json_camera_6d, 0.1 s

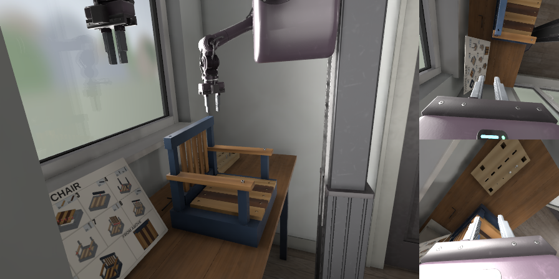R 16 -141 1146, 7 96 29, 90 -18 39, 40. L -227 -199 610, 7 95 29, 93 4 -36, 22. Base. Camera 546, -7 -96 -29
{"right": {"position": [0.016, -0.141, 1.146], "rotation": [-0.425, -0.232, 0.875, 0.903, -0.179, 0.391], "gripper": 0.040}, "left": {"position": [-0.227, -0.199, 0.610], "rotation": [0.357, -0.295, 0.886, 0.932, 0.041, -0.361], "gripper": 0.022}, "base": [0.000, 0.000, 0.000]}

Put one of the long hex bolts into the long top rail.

{"right": {"position": [0.031, -0.143, 1.191], "rotation": [-0.568, -0.197, 0.799, 0.820, -0.214, 0.530], "gripper": 0.040}, "left": {"position": [-0.227, -0.199, 0.610], "rotation": [0.357, -0.296, 0.886, 0.932, 0.041, -0.361], "gripper": 0.023}, "base": [0.000, 0.000, 0.000]}
